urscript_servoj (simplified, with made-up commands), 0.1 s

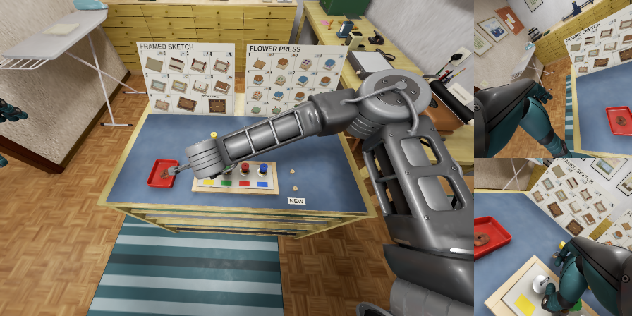R joints 106 27 -109 112 -118 81 -76, 522 -53 943, 0 0 -100, 97 -26 0, 23, tips 17 21 107, 17 73 108, 6 44 73, -10 40 65. L joints 99 53 -61 98 75 -98 40, 560 272 1213, 0 0 -100, -100 0 0, 96, tips 15 12 123, 21 -106 124, 4 -106 125, -13 -107 122. Torso joints 520. Base. Head -24 58. Camera 223 -28 1430, 49 -22 -85, -41 -91 0
right: servoj([1.8544, 0.4759, -1.9044, 1.9500, -2.0557, 1.4105, -1.3250])
right: rq_move(195)
right: set_thumb([0.017, 0.021, 0.107])
right: set_index([0.017, 0.073, 0.108])
right: set_middle([0.006, 0.044, 0.073])
right: set_ring([-0.010, 0.040, 0.065])
left: servoj([1.7327, 0.9212, -1.0707, 1.7162, 1.3017, -1.7102, 0.7049])
left: rq_move(0)
left: set_thumb([0.015, 0.012, 0.123])
left: set_index([0.021, -0.106, 0.124])
left: set_middle([0.004, -0.106, 0.125])
left: set_ring([-0.013, -0.107, 0.122])
set_torso([0.520])
set_base([0.000, 0.000, 0.0000])
set_head([-0.4210, 1.0097])

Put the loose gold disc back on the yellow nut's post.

right: servoj([1.8645, 0.5423, -1.9147, 1.9734, -2.0639, 1.3911, -1.3635])
right: set_thumb([0.016, 0.020, 0.107])
right: set_middle([0.006, 0.044, 0.074])
set_base([0.000, 0.000, -0.0002])
